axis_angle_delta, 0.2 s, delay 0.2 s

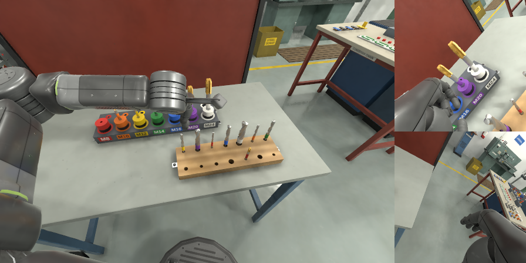R 327 -509 354, 0 0 -100, 100 0 0, 96, tips 15 -12 123, 21 106 124, 4 106 125, -13 107 122, -28 104 102. L 455 117 158, 7 3 -100, -99 -8 -7, 10, tips 18 -29 106, 17 -65 108, 6 -43 74, -10 -40 66, -21 -39 60. Base. Head 11 46. Camera 89 13 530, 65 13 -75, 18 -98 -1

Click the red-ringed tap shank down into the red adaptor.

right position: 0.1 0.0 0.0
left position: -1.3 -11.4 -0.9; rotation: -0.07 -0.01 -1.00 11.6; gripper: 1.0; thumb: 0.0 0.0 0.0; index: 0.0 0.0 0.0; middle: 0.0 0.0 0.0; ring: 0.0 0.0 -0.1; little: 0.0 0.0 0.0
